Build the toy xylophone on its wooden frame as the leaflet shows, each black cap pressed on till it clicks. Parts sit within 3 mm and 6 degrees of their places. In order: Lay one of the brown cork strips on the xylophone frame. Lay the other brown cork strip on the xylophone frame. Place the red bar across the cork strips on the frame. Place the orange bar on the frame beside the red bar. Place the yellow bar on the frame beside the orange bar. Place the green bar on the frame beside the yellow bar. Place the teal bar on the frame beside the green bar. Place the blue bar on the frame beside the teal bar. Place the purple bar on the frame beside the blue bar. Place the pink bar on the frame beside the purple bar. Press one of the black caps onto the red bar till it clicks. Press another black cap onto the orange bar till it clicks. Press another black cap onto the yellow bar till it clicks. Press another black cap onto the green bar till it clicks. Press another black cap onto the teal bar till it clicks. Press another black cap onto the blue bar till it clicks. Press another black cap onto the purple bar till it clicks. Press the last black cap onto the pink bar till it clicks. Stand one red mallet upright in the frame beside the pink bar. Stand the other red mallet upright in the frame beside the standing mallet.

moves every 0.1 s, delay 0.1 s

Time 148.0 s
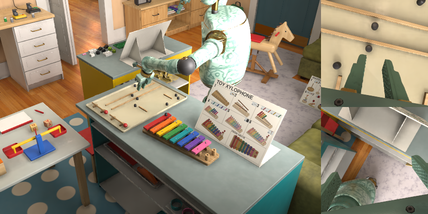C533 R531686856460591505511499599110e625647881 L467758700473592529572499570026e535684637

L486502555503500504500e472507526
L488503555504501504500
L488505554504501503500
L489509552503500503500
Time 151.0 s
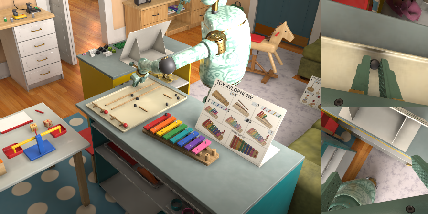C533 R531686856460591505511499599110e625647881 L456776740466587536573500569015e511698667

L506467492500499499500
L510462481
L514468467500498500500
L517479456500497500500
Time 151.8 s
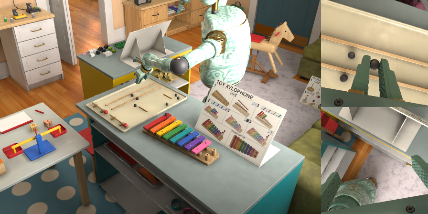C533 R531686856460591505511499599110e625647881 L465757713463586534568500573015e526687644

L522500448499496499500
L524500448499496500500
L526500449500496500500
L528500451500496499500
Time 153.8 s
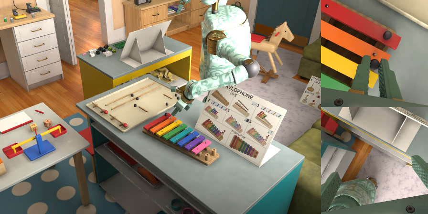C533 R531686856460591505511499599110e625647881 L517756628457587525550500587015e612683628

hold
L499502504
L496505506
L494508508500500499500
L493510508
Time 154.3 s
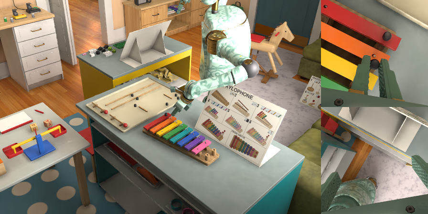C533 R531686856460591505511499599110e625647881 L516757628457587525550500587015e611683628

L495509507
L497508505
L500507504
L501507503
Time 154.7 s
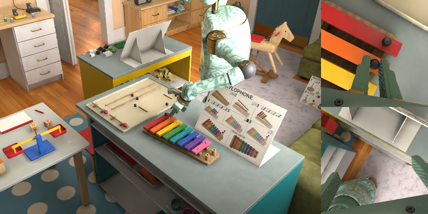C533 R531686856460591505511499599110e625647881 L513761630458587525550499587015e607684626

L502507503
L502508503
L502508503
L502508503
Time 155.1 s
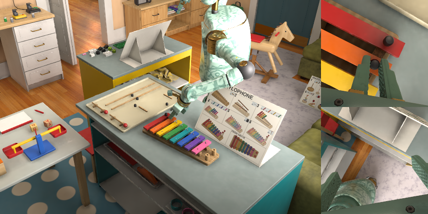C533 R531686856460591505511499599110e625647881 L513764631457587525550500587015e606684626

L503508503500500499500
L502508503
L502506503
L502502503
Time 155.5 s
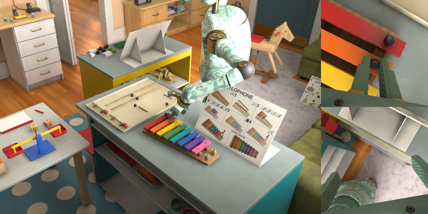C533 R531686856460591505511499599110e625647881 L513764630457587525550500587015e605684626

L502501503
hold
hold
hold
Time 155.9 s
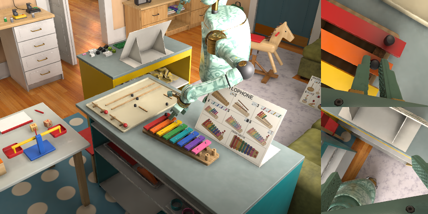C533 R531686856460591505511499599110e625647881 L513764630458587525550499587015e605684626

L502501503500500499511
hold
hold
hold
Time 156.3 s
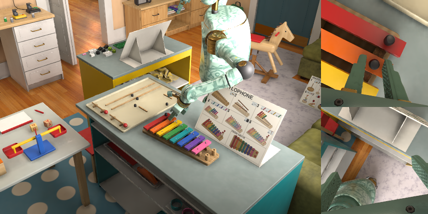C533 R531686856460591505511499599110e625647881 L513765630458587525550499587026e605684626

L502499503
L501492503
L500482505e493505498
L491479517500502500500
L480483530500504500500
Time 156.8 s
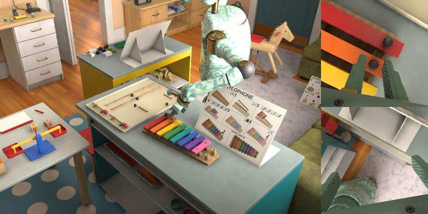C533 R531686856460591505511499599110e625647881 L513761631458587525550499587026e606684626

L472490540500508500500
L470495544500510500503
L470499545501511500500
L471501545501511501500
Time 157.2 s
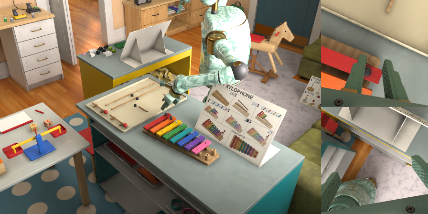C533 R531686856460591505511499599110e625647881 L502756645461587529558499581027e595684623

L471501545500512501500
L471501544500512500500
L471501544500511500500
L471502545500511500500
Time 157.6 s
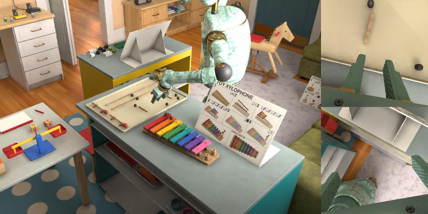C533 R531686856460591505511499599110e625647881 L489757663466587535571499570029e575685622

L472502545500512501500e445500512
L472502544500512501500e447500516
L471501543500511501500e448501520
L473503544500511500500e450503523
